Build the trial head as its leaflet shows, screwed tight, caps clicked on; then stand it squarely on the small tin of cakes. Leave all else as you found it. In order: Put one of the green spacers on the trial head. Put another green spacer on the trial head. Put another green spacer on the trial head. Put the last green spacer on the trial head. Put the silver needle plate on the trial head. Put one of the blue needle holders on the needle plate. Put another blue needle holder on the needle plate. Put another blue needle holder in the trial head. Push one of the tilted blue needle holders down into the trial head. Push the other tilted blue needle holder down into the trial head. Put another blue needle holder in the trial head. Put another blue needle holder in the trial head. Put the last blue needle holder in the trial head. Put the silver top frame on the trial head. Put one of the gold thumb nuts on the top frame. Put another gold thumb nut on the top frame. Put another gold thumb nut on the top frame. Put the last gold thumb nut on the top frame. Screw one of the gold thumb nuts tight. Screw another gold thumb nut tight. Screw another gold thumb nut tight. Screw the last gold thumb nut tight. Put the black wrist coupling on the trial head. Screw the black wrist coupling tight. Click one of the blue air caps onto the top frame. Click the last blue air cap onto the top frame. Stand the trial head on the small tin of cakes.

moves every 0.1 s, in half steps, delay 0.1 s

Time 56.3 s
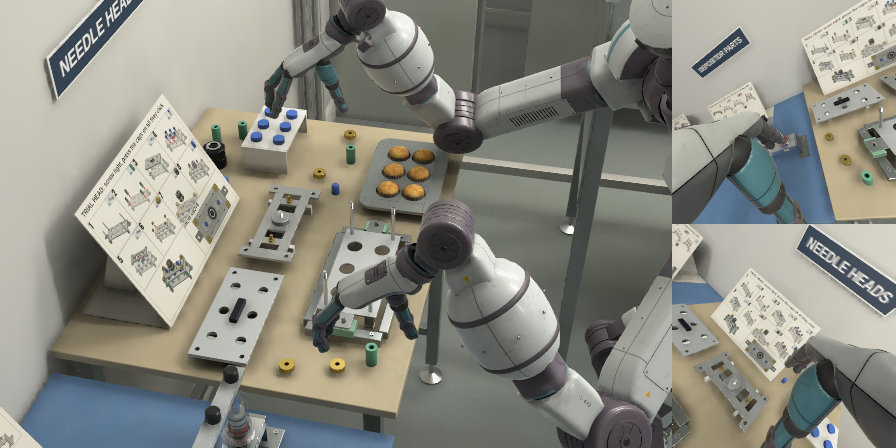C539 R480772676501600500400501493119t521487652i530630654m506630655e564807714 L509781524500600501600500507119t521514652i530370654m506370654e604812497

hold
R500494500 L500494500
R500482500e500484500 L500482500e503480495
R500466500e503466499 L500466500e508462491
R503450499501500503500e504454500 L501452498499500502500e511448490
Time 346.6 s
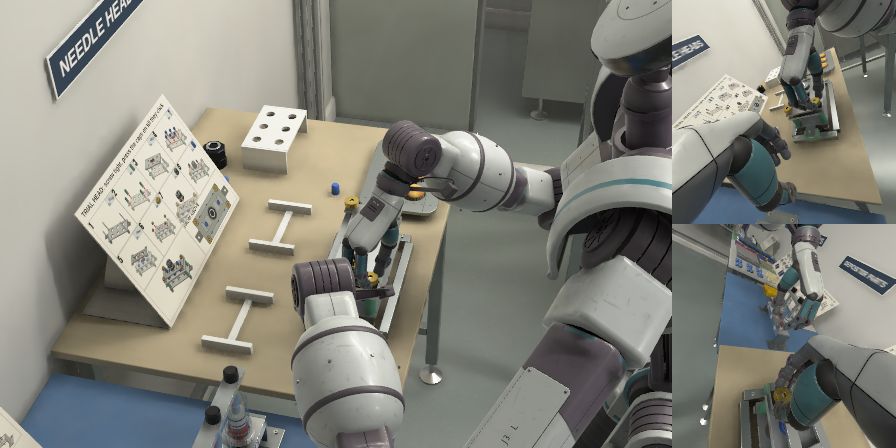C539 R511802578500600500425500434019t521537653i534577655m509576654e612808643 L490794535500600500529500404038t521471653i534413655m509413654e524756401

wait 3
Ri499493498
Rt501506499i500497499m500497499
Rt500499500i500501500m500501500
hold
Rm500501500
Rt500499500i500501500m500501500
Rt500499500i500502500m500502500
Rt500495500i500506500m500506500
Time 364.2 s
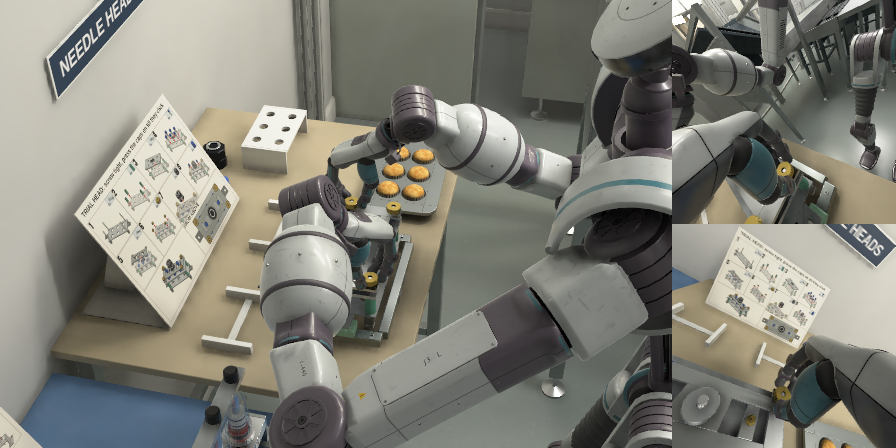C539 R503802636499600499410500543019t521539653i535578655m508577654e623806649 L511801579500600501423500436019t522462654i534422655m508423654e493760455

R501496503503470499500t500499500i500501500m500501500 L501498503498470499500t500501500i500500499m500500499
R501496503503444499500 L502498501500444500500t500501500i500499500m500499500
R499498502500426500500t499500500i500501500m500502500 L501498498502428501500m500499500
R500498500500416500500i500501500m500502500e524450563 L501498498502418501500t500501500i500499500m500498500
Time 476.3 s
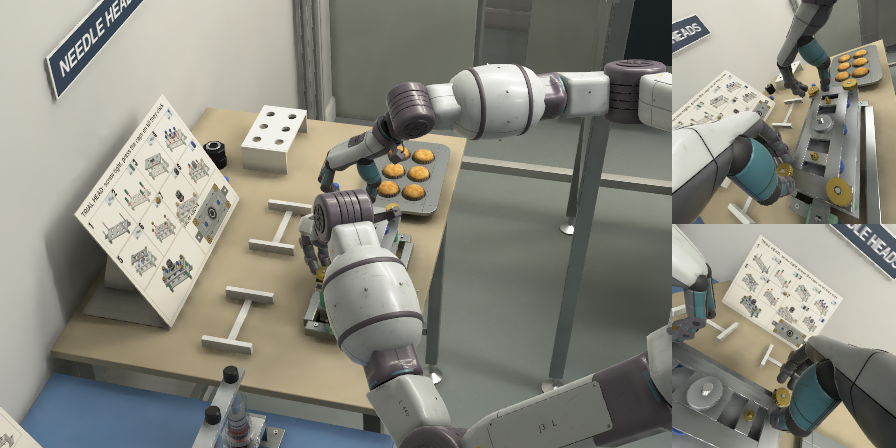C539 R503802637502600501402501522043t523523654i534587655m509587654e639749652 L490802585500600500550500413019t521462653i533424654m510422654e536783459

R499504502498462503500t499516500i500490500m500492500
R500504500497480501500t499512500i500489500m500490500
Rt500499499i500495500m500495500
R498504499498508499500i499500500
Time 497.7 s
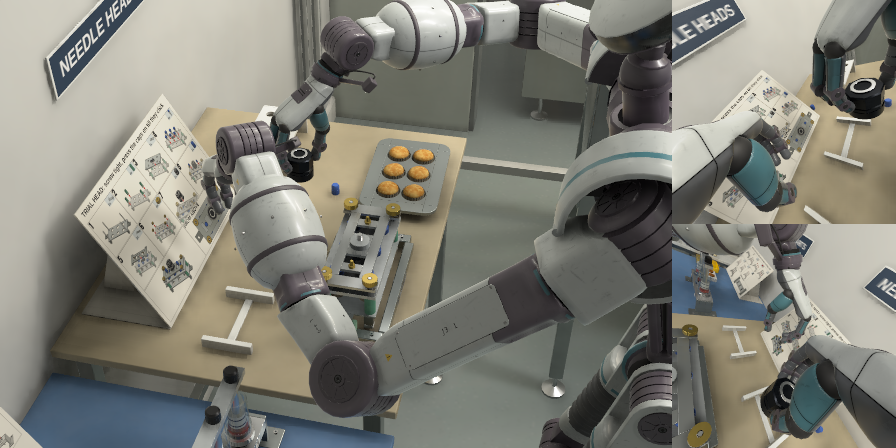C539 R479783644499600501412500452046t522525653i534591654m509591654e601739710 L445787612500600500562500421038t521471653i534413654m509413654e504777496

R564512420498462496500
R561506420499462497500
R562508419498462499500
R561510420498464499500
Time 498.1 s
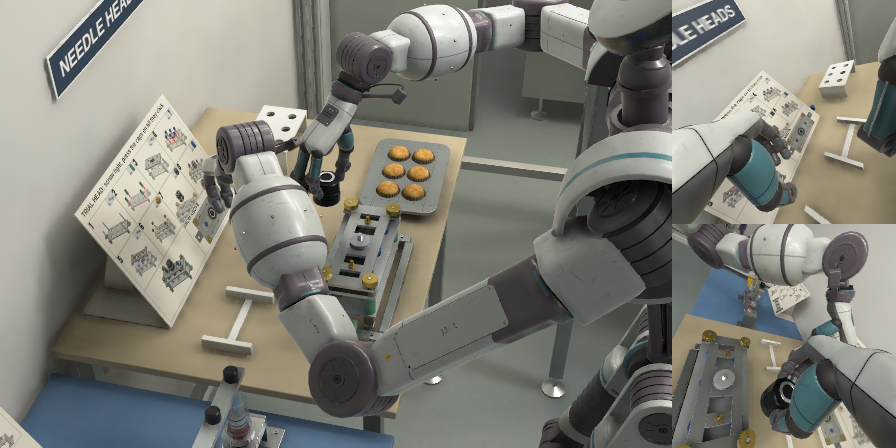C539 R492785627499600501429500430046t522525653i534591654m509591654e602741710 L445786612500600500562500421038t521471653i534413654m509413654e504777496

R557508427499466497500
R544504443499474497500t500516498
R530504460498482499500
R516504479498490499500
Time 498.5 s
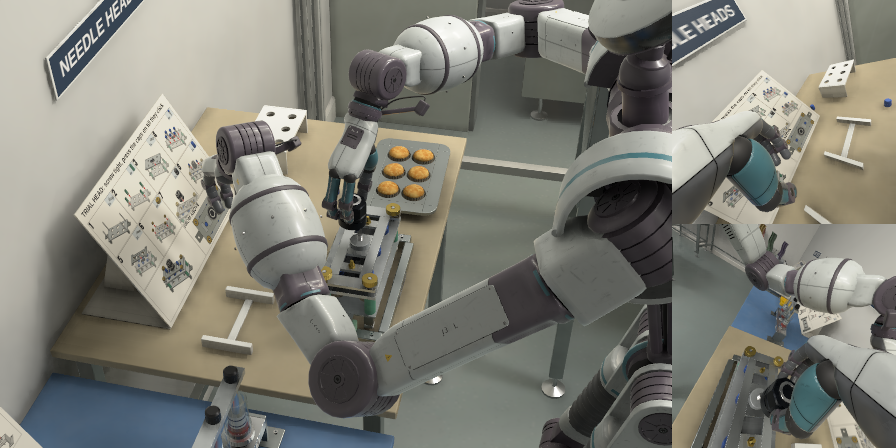C539 R505786612499600501448500415046t521524653i534591654m509591654e600744708 L445787612500600500562500421038t521471653i534413654m509413654e504778496

R505502492
hold
R500498500
hold
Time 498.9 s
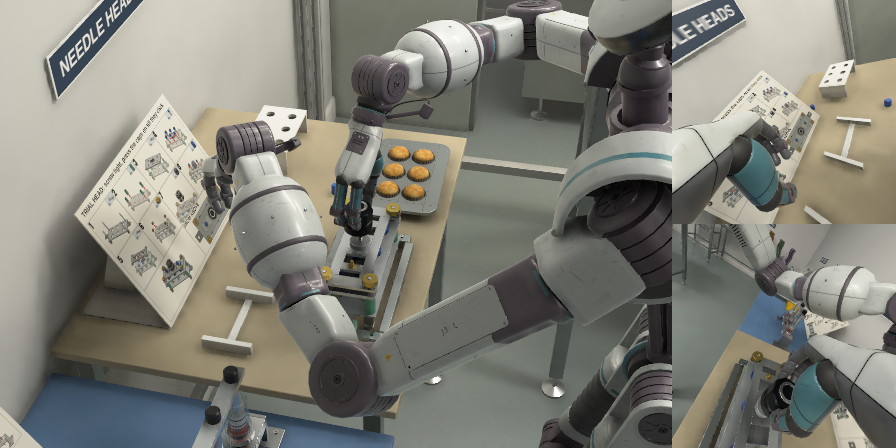C539 R507787609500600500451500413046t521524653i534591654m509591654e600745708 L445787612500600500562500421038t521471653i534413654m509413654e504778496

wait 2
R501502498
R502504497
R505506496
R505506496e502496501
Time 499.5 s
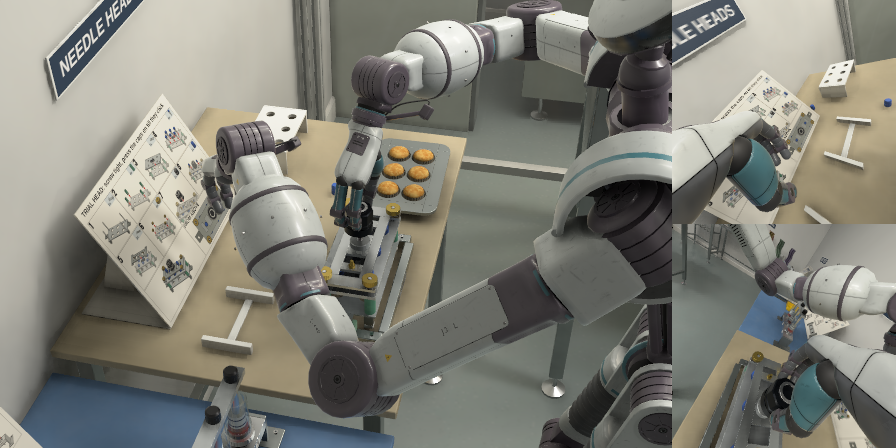C539 R507787609500600500451500413046t521524653i534591654m509591654e600745708 L445787612500600500562500421038t521471653i534413654m509413654e504778496

R505508496
R502508497
R501510498
R500508500
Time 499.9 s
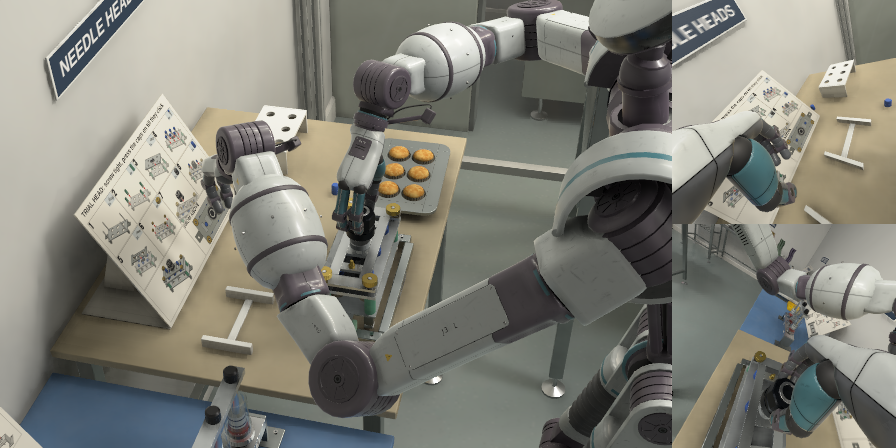C539 R508789608500600500451500413046t521524653i534591654m509591654e600745708 L445787612500600500562500421038t521471653i534413654m509413654e504778496

R500508500
R500510500
R500510500
R500510500
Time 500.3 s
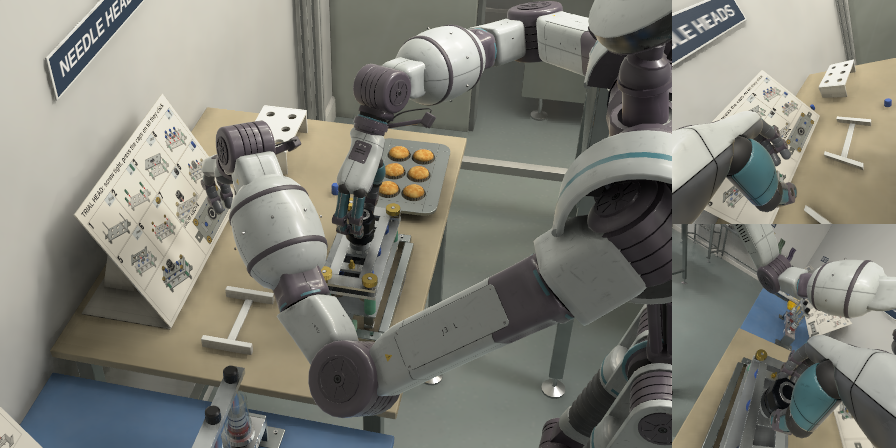C539 R508791608500600500451500413046t520524653i534590654m509591654e601746708 L445787612500600500562500421038t521471653i534413654m509413654e504777496

R498506499
R501502498
hold
R501498498
hold
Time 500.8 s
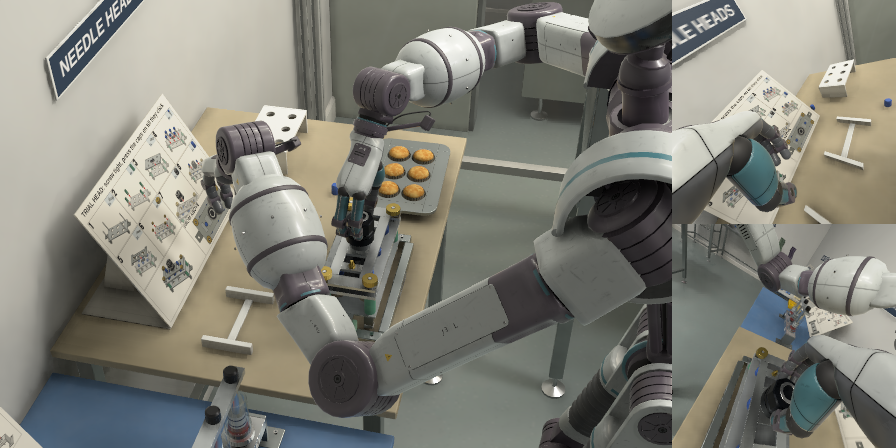C539 R507793608500600501451500413046t520524653i534590654m509591654e601746707 L445787612500600500562500421038t521471653i534413654m509413654e504778496

hold
Rt503517497i500492499m500493499
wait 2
R501500498498512499500
R501500498498528499500
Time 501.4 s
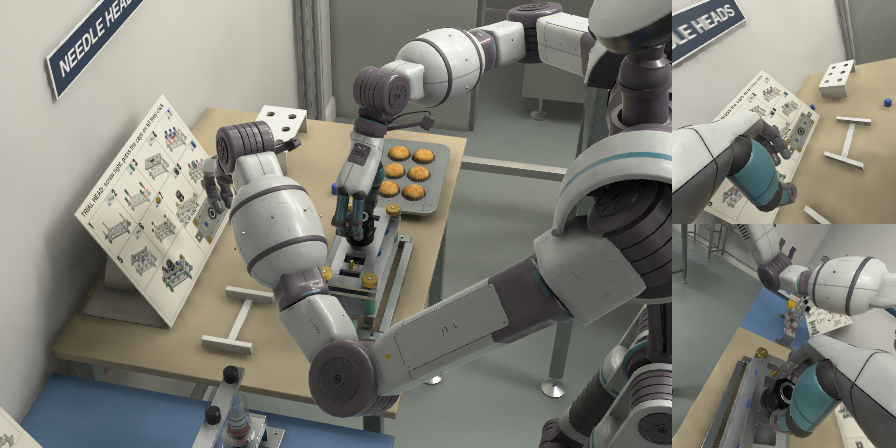C539 R507793608500600500450500413046t520524653i535590655m509591655e601746707 L445787612500600500562500421038t521471653i534413654m509413654e504778496

R503500499498550499500
R503500499497568501500
R503500499499576502500
R503500499499580502500
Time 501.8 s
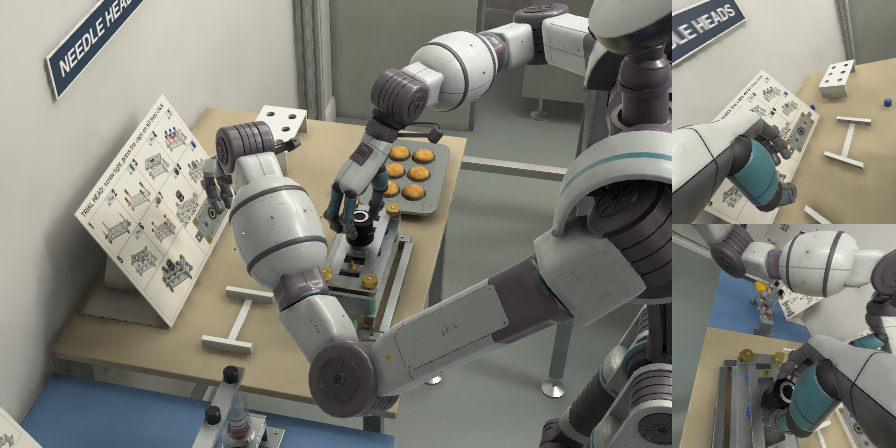C539 R507793608501600499420500440046t520525653i535590655m509591655e604747708 L445787612500600500562500421038t521471653i534413654m509413654e504778496

R503498499499582502500
R503498499500582500500
R501498498500572500500
R501498498502552501500e462534471
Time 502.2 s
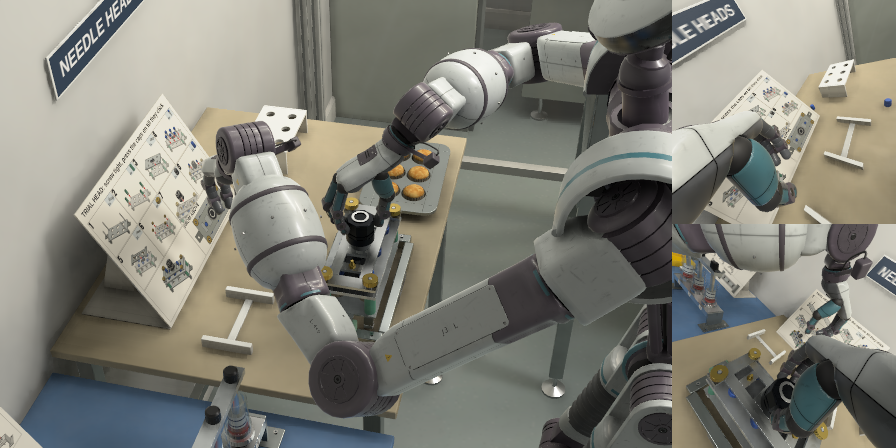C539 R508793608501600499400500495046t521525653i535591655m509592655e602756704 L445787612500600500562500421038t521471653i534413654m509413654e504778496

R503500499502528501500t502509499i499495499m500495499
R503498499503502499500t500501500i500499500m500499500
R503498499503478499500t500499500i500501500m500501500
R500498500502456501500
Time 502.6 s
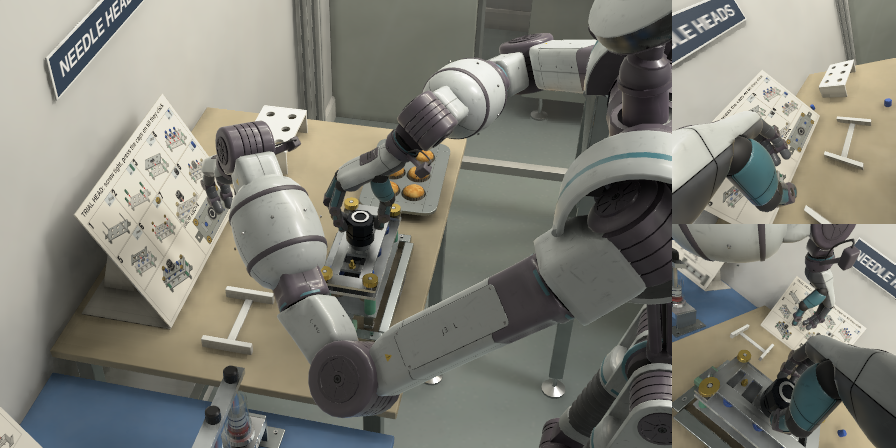C539 R508793608500600500400500508048t521524653i535592655m509592655e598761700 L445787612500600500562500421038t521471653i534413654m509413654e504777496

R500498500500438500500t500499500i500501500m500501500
R500498500500424500500t500499500
R500498500500418500500t500495500i500504500m500504500
R499498502498418499500t500493500i499507500m500507499
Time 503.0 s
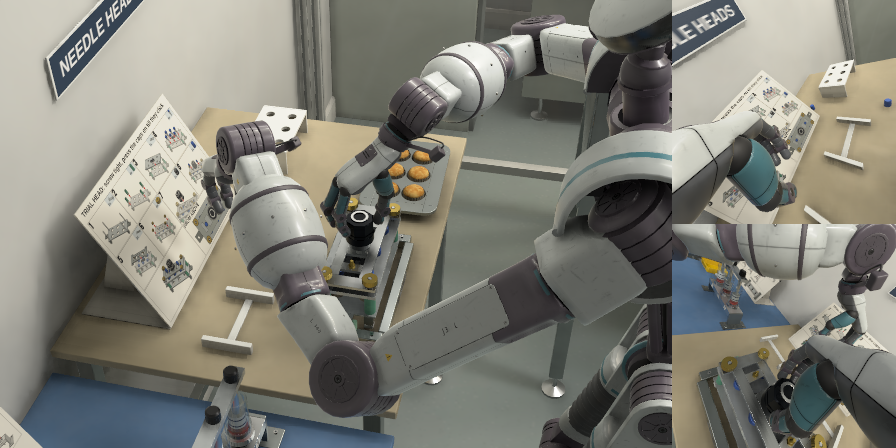C539 R508793608500600501408501461051t521523653i535594655m509595655e604753706 L445787612500600500562500421038t521471653i534413654m509413654e504777496

R499498502498420499500t500492500i499508500m500509499
R496498502498422499500t500495500i499505500m500504500
R497500501498422499500
R497502501498420499500m500499500
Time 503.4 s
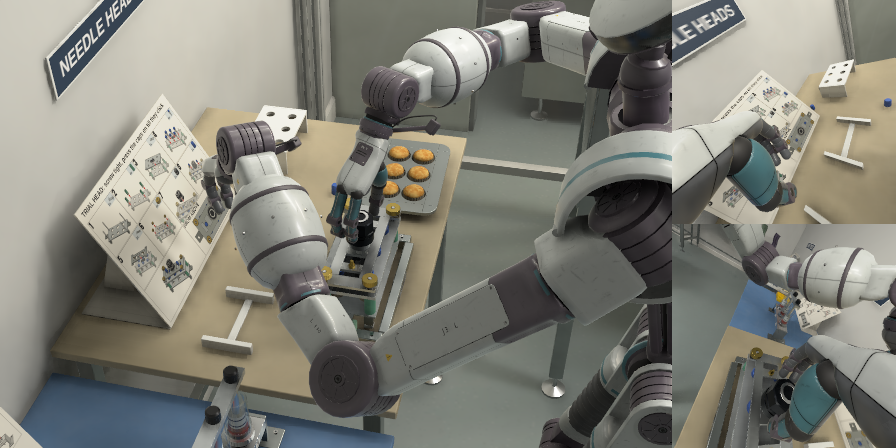C539 R508792608500600501446501416067t521515653i534601655m509603655e602746708 L445787612500600500562500421038t521471653i534413654m509413654e504777496

R497502501498416499500
R498500499501414498500
R498500499501422498500
R498502499501434498500t500501500i500499500m500498500
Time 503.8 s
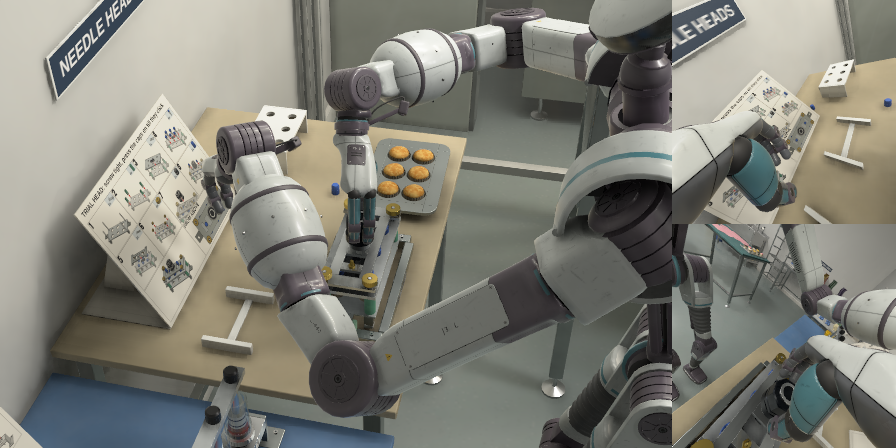C539 R508793608499600499505500400067t521514653i534602655m509602655e591747704 L445787612500600500562500421038t521471653i534413654m509413654e504777496

R498502499502452497500t500505500i500495500m500495500e449498479
R500500500502470497500t500508500i500492500m500492500
R500500500501492498500t500511500i500490500m500490500
R500500500500514500500t500511500i500489500m500489500
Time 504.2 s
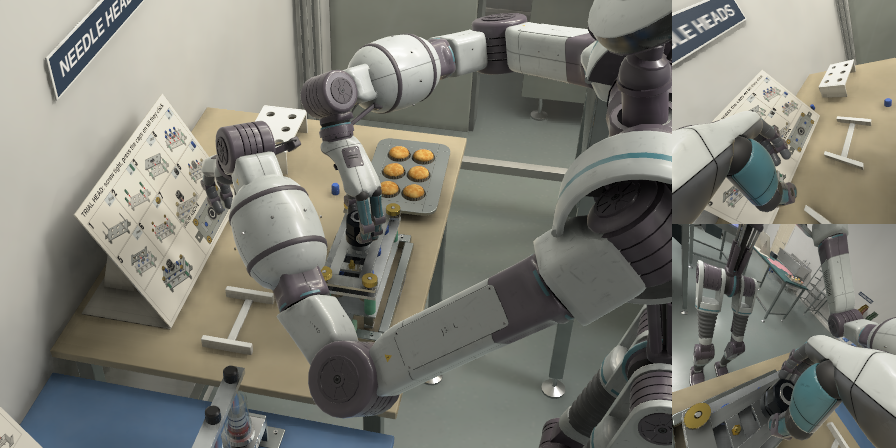C539 R507793608500600499535499406055t521520653i534596655m509595655e581748699 L445787612500600500562500421038t521471653i534413654m509413654e504778496

R500500500500536500500t500498500i500489500m500489500
R502500501500552500500t501500499i500498499m500499499
R502500501500570500500t502507499i499497499m500498499
R502500504500584500500t502515498i499496499m500496498
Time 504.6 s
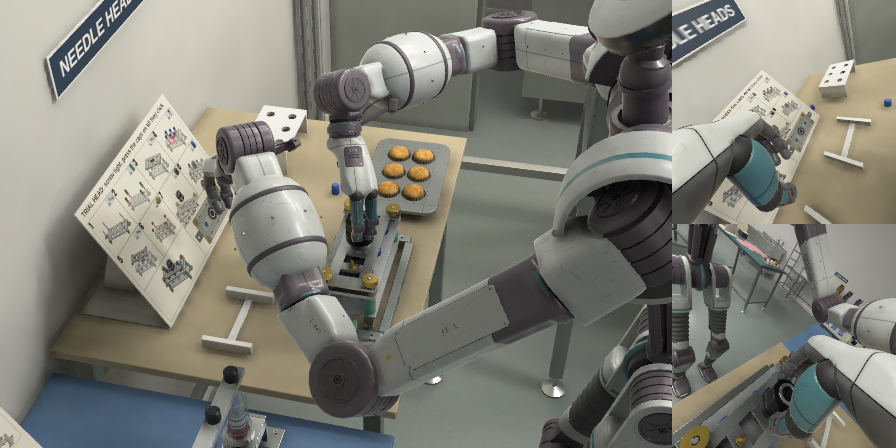C539 R507793608500600500506500400049t520520653i534589655m509590655e586748702 L445787612500600500562500421038t521471653i534413654m509413654e504778496

R502498504497586501500t502519497i499492498m500492497e570482531
R503498502496584502500e564494522
R503498499498584503500t503517497i499490498m499489497e557520508
R503498499498582503500i499489498
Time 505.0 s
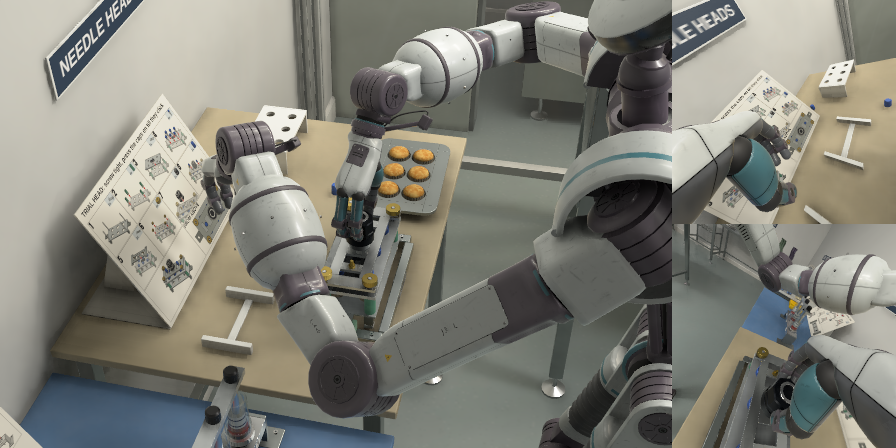C539 R507793608501600500445501416046t520524653i534589655m509591654e600746707 L445787612500600500562500421038t521471653i534413654m509413654e504778496

R504496500499580502500
R504496500499582502500
R502498501499584502500
R502496501499580502500
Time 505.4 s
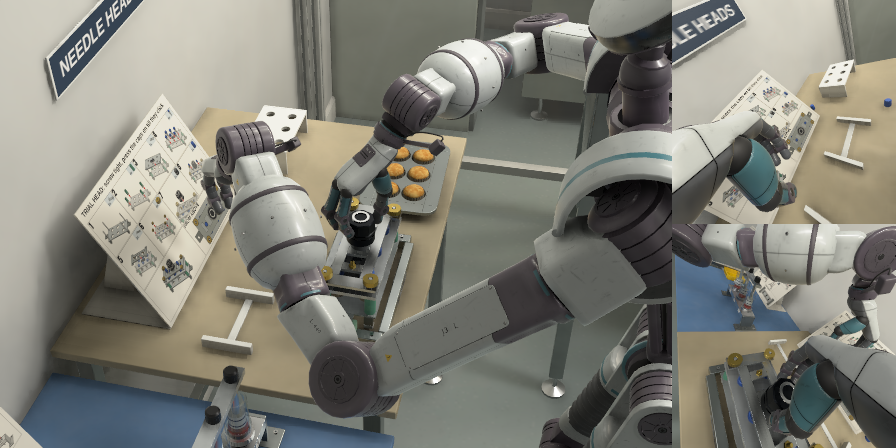C539 R508793608501600499407501463046t521524653i534589655m508590655e605752706 L445787612500600500562500421038t521471653i534413654m509413654e504777496

R503496499499572502500
R503496499502556501500
R503496499503536499500
R503496499503520499500
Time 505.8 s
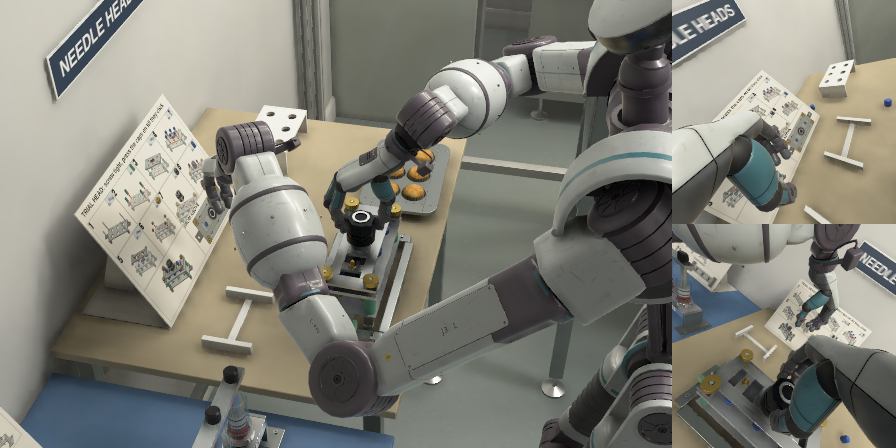C539 R508793608500600499400500506046t522523653i535589655m508590655e600762700 L445787612500600500562500421038t521471653i534413654m509413654e504777496

hold
hold
R502496501500492500500t500513498i499492499m500493498
R502494501500480500500t500504500i499497500m500497500
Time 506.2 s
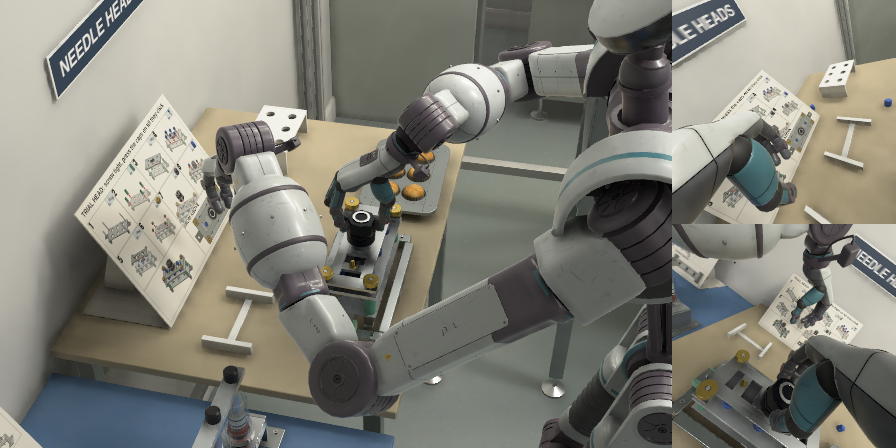C539 R508793608500600500401500514046t522523653i534589655m508590655e597764698 L445787612500600500562500421038t521471653i534413654m509413654e504777496

R503494499500464500500t500499500i500501500m500501500
R503494499500446500500
R502496501500430500500
R500498500500418500500t500499500i500500499m500500499
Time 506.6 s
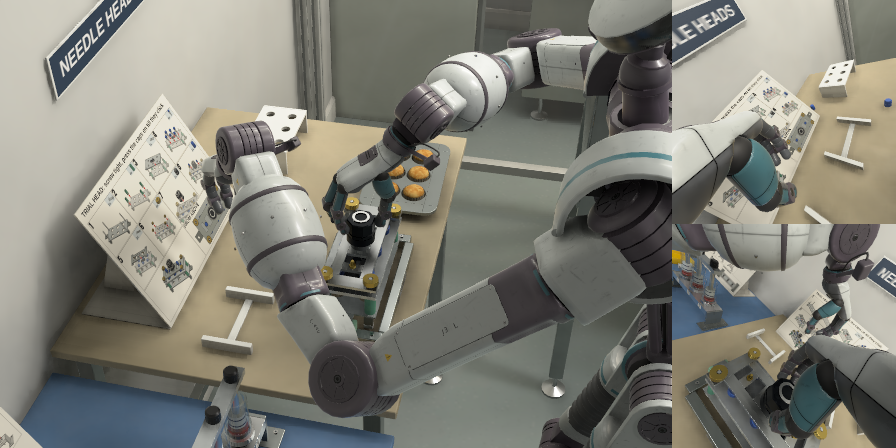C539 R508793608500600500402500482050t522522653i535592655m508592655e602759702 L445787612500600500562500421038t521471653i534413654m509413654e504777496

R500498500500416500500t500497500i500502500m500502500
R499498502498418499500t500494500i500508500m500507500
R499500502498420499500t499492500i499511500m501511500
R499500502498422499500t499495500i499507500m501509499
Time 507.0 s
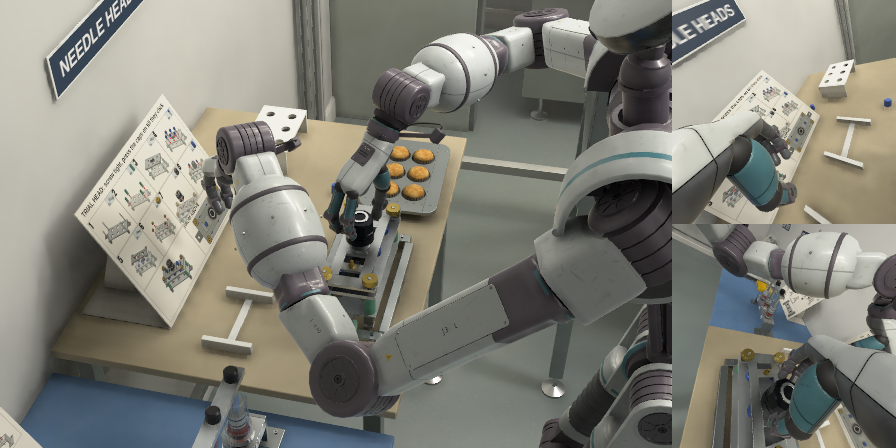C539 R508792608500600501430501428059t522518653i535597655m508597655e604749707 L445787612500600500562500421038t521471653i534413654m509413654e504777496

R497500501498422499500i499502500m501503500
R497500501498418499500m500499500
R498502499499414497500m500498500
R498502499501418498500
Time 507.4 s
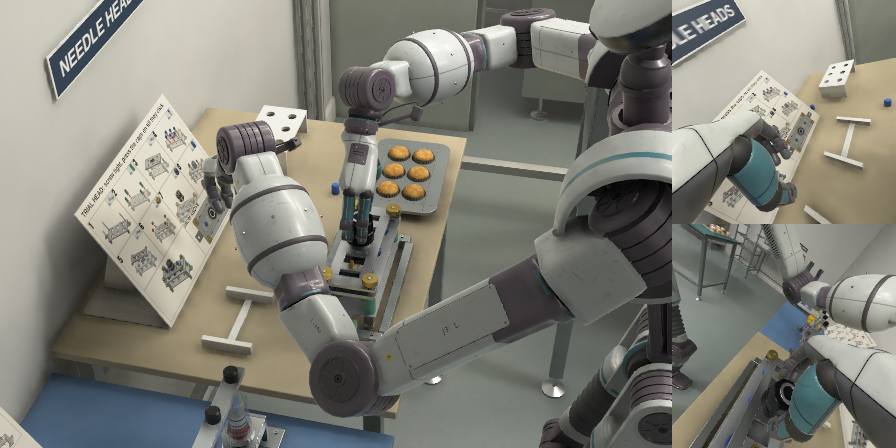C539 R508792608499600500475500403068t521514653i533602655m509602655e597748705 L445787612500600500562500421038t521471653i534413654m509413654e504777496

R497502498501428498500e430502472
R498502499501444498500t500504500i500497500m500497500
R500500500501462498500t500507500i500493500m500493500
R500500500501484498500t500510500i500490500m500490500
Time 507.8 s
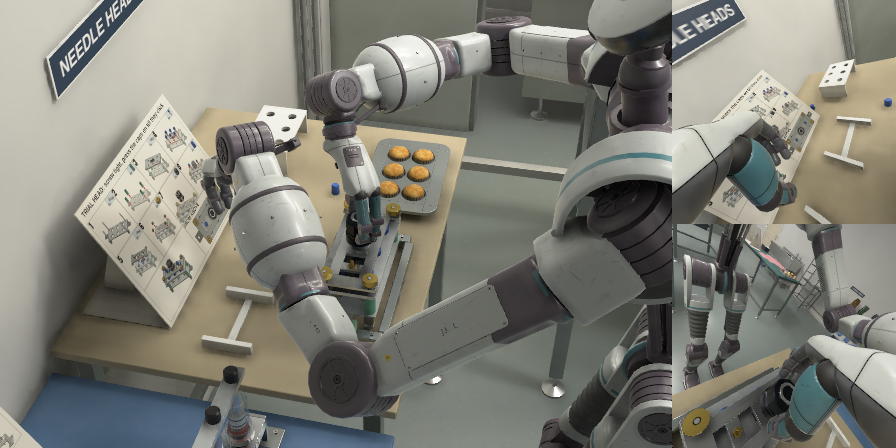C539 R507793608499600499531499405064t521516653i533600655m509600654e584749700 L445787612500600500562500421038t521471653i534413654m509413654e504778496

R500500500501506498500t500511500i500489500m500489500
R502502501501526498500t500510500i500489500m500489500
R503500499500546500500t501497500i500498500m500499500
R502500501500564500500t502505499i500497499m500498499
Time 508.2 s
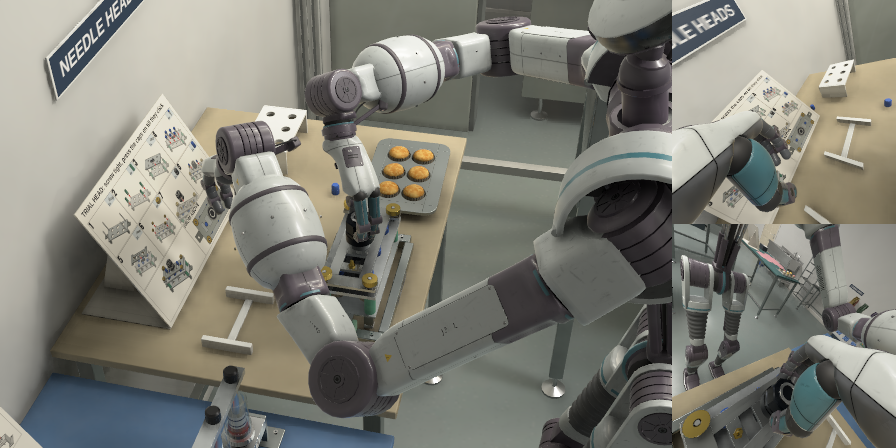C539 R507793608500600500526500404047t520522654i534590655m509590655e583750700 L445787612500600500562500421038t521471653i534413654m509413654e504778496

R502500501498580499500t503512498i499495498m500496498
R502500501497586501500t502518497i499493498m499493498e572484532
R503498502498584503500
R504498500498582503500t502518497i499491499m500491498e560504515
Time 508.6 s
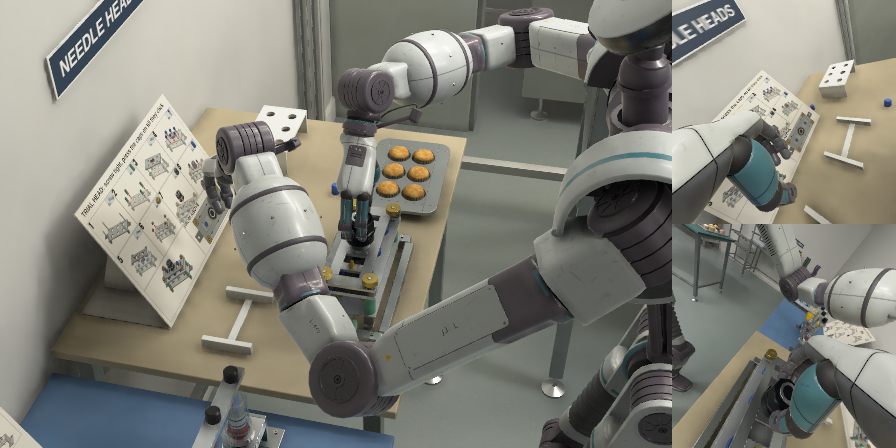C539 R507793608501600500472501404047t521523653i534589655m509590654e596748705 L445787612500600500562500421038t521471653i534413654m509413654e504778496

R503498499498582503500t502516497i499490498e549530501
R503496502499582502500
R503496502499582502500
R502498501499582502500
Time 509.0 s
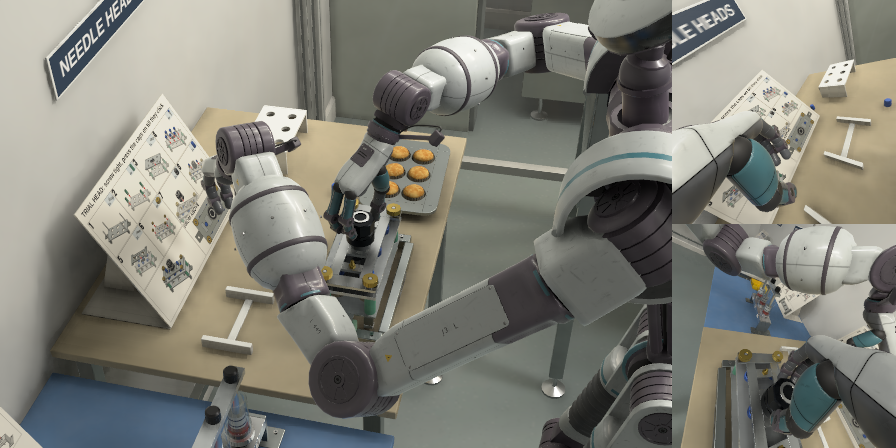C539 R508793608501600500417501444046t521524653i534590655m509591655e605752706 L445787612500600500562500421038t521471653i534413654m509413654e504778496

R503496499499582502500
R503496499499576502500
R503496499502564501500
R503496499503544499500
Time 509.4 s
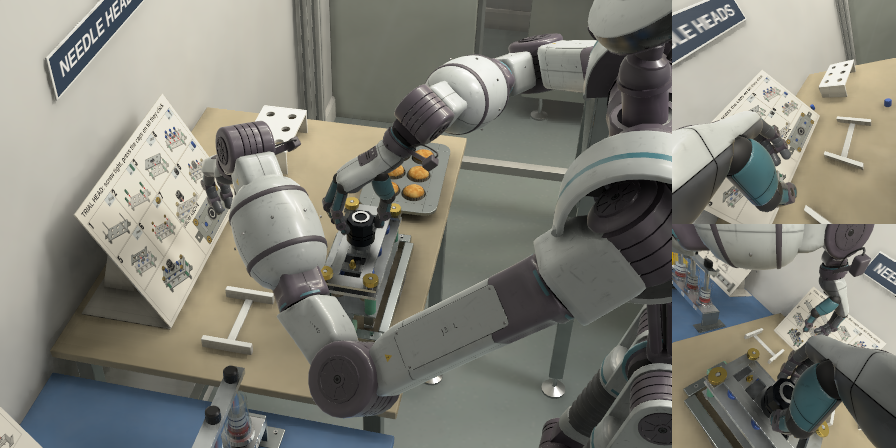C539 R508793608500600498400500498046t521524653i534590655m509591655e603761701 L445787612500600500562500421038t521471653i534413654m509413654e504778496

R503496499503524499500t501511498i499493499m499493498
R502496501502502501500t500503500i500498500m500498500
R502494501500484500500t500499500i500501500m500501500
R503494499501462498500
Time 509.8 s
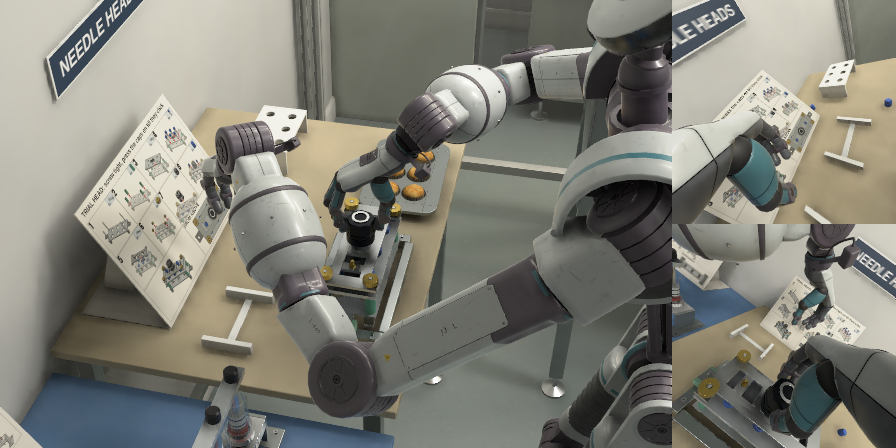C539 R508793608500600499400500510048t522523653i534591655m509591655e599766697 L445787612500600500562500421038t521471653i534413654m509413654e504777496

R502496501503444499500i500501500m500501500
R502498501500426500500t500499500
R500498500500414500500t500497500i500502500m500503500
R500498500499414502500t500493500i500507499m500507499
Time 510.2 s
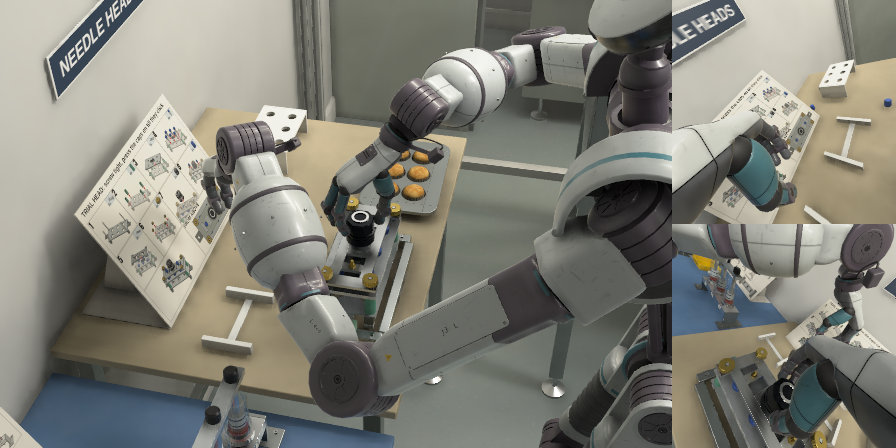C539 R508793608501600501406501465051t521522653i534593655m509594655e604758703 L445787612500600500562500421038t521471653i534413654m509413654e504778496

R499500502497418501500t500492500i499509499m500510499
R499500502498420499500t500495500i499506500m500506499
R497500501498420499500m500501500
R497500501498418499500
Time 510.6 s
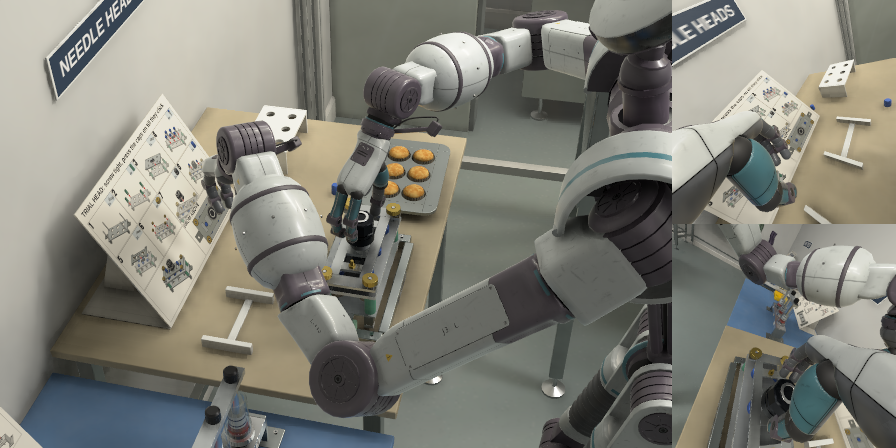C539 R508792608500600501444500417067t521515653i533602655m509603654e604750707 L445787612500600500562500421038t521471653i534413654m509413654e504778496

R497500501499414497500
R498502499501412498500
R498502499501420498500
R498502499501432498500t500502500i500499500m500499500
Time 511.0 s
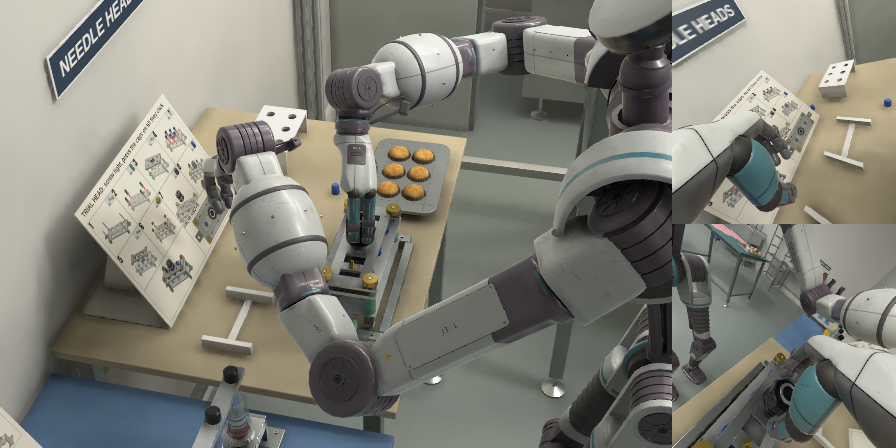C539 R508793608499600499504499400067t521514653i533601655m509601655e592751703 L445787612500600500562500421038t521471653i534413654m509413654e504778496

R498500499501450498500t500505500i500496500m500495500
R500502500502470497500t500509500i500492500m500492500
R500502500501492498500t500511500i500490500m500490500
R500500500501510498500t500511500i500489500m500490500e506492506
